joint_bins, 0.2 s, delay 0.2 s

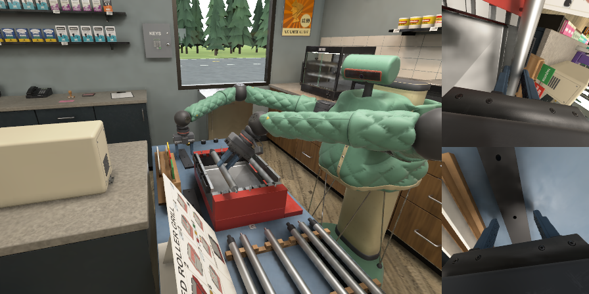R joints 102 47 -108 85 -81 81 -58, 891 -351 33, 0 1 -100, -100 -7 0, 70. L joints 120 42 -113 117 65 -67 -8, 805 131 188, 67 -1 -74, 74 0 67, 24. Torso joints 492. Base. Camera 1038 898 613, -26 -88 -40, -96 28 0

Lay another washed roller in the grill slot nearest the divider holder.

128 128 128 128 128 128 128 162 121 118 128 125 112 124 140 0 128 128 128 128
